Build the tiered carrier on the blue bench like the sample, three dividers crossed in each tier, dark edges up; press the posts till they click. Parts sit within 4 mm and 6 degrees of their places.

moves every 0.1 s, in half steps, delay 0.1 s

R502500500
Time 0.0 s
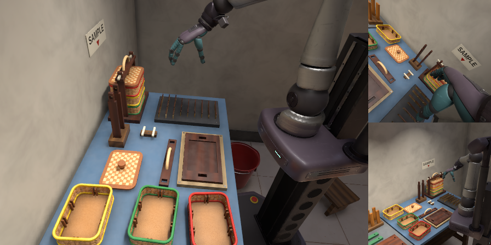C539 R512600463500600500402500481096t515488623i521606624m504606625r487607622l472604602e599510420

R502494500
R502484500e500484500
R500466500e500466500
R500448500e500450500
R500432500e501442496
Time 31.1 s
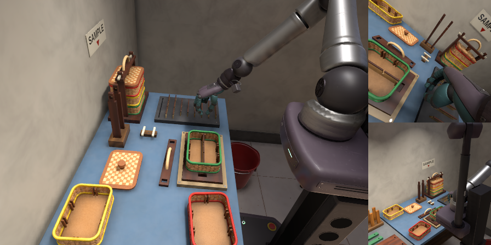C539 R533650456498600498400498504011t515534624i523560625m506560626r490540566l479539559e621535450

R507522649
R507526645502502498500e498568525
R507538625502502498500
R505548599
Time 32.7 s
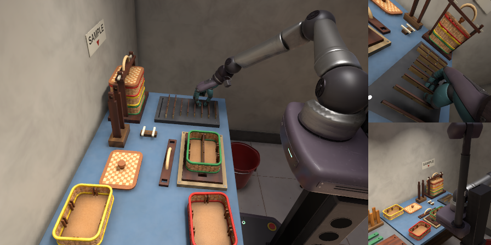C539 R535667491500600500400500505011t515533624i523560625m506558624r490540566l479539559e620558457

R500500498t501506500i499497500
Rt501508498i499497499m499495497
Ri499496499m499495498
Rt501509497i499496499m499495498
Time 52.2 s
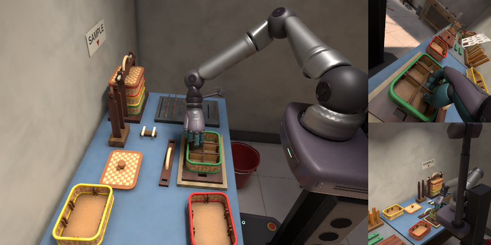C539 R525660417503600501504501400016t515531625i523562625m506562625r490540566l479539559e589558457

R482432477500520500500
R460444454500532500500
R442458435500542502500
R430474421500546502500
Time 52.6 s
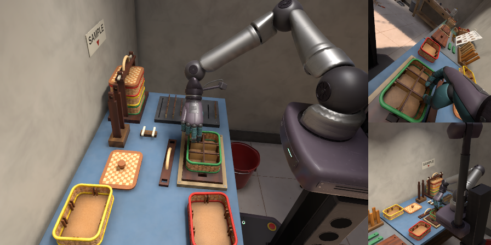C539 R520649411503600500490501400020t515529625i523564625m506564625r490540566l479539559e589550456

R425484416500550502500
R424492414498550502500
R425496416498550502500
R425498416500548502500
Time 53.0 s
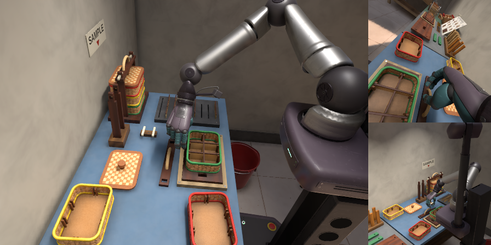C539 R509648400503600500467501406020t515529625i523564625m506564625r490540566l479539559e583547454

R425498418500548502500
R427498419500546502500
R430498421500546502500
R430498421500544502500
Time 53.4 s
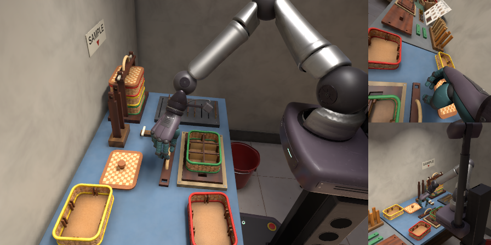C539 R497648387503600499444501417020t515529625i523564625m506564625r490540566l479539559e569541447

R430498423501544504500
R430498423501544504500
R432498422502544502500
R432496424502544502500
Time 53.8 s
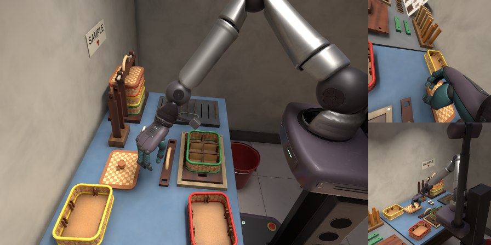C539 R484648374502600499424501435020t515529625i523564625m506564625r490540566l479539559e550530429

R430496425502544502500
R430496425503544504500
R430496425503544504500
R428496423503546504500
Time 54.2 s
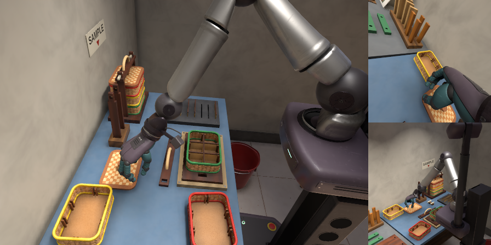C539 R473648362501600499411501455020t515529625i523564625m506564625r490540566l479539559e537522403

R428498423500546502500
R428502421500546502500
R428510423502546502500
R439524431502542502500
